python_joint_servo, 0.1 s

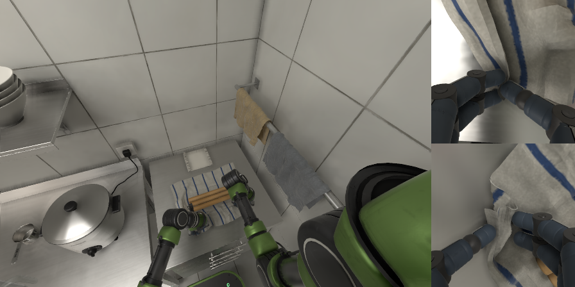R joints 1 -2 94 -35 -110 -65, 412 -283 290, 1 2 -100, 53 85 2, 16, tips 0 -16 143, 12 18 145, -12 17 145. L joints -33 -6 97 35 -70 117, 370 -38 291, 1 0 -100, -1 -100 0, 0, tips 0 6 142, 12 -6 144, -12 -7 145. Torso joints 766. Base. Head -20 48. Camera 107 -28 1183, 63 -23 -74, -34 -94 0
right.servo_j([0.019, -0.042, 1.637, -0.604, -1.919, -1.143])
right.gripper.move(0.016)
right.move_thumb(0.000, -0.016, 0.143)
right.move_index(0.012, 0.018, 0.145)
right.move_middle(-0.012, 0.017, 0.145)
left.servo_j([-0.575, -0.101, 1.694, 0.612, -1.228, 2.034])
left.gripper.move(0.000)
left.move_thumb(0.000, 0.006, 0.142)
left.move_index(0.012, -0.006, 0.144)
left.move_middle(-0.012, -0.007, 0.145)
torso.move(0.766)
base.move(0.000, 0.000, 0.000)
head.move(-0.347, 0.838)

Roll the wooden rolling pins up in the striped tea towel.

right.servo_j([0.021, -0.043, 1.638, -0.605, -1.917, -1.144])
right.gripper.move(0.007)
right.move_thumb(0.000, -0.010, 0.142)
right.move_index(0.012, 0.012, 0.144)
right.move_middle(-0.012, 0.012, 0.144)
left.move_thumb(0.000, -0.002, 0.138)
left.move_index(0.012, 0.000, 0.142)
left.move_middle(-0.012, 0.001, 0.141)
